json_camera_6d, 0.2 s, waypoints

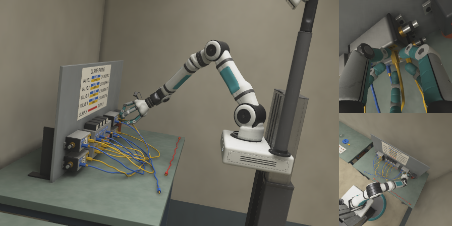R -251 26 1952, -86 51 2, 51 85 12, 38, tips 0 -26 147, 24 -8 147, 16 22 147, -17 24 147, -26 -8 147. Base. Camera 565, 15 -97 -19
{"arm": {"position": [-0.251, 0.026, 1.952], "rotation": [-0.043, -0.120, 0.992, 0.509, 0.852, 0.125], "gripper": 0.038, "thumb": [0.000, -0.026, 0.147], "index": [0.024, -0.008, 0.147], "middle": [0.016, 0.022, 0.147], "ring": [-0.017, 0.024, 0.147], "little": [-0.026, -0.008, 0.147]}, "base": [0.000, 0.000, 0.000]}

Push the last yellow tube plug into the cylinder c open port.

{"arm": {"position": [-0.250, 0.027, 1.952], "rotation": [-0.042, -0.119, 0.992, 0.510, 0.851, 0.124], "gripper": 0.037, "thumb": [0.000, -0.026, 0.147], "index": [0.024, -0.008, 0.147], "middle": [0.016, 0.021, 0.147], "ring": [-0.015, 0.021, 0.147], "little": [-0.026, -0.008, 0.147]}, "base": [0.000, 0.000, 0.000]}
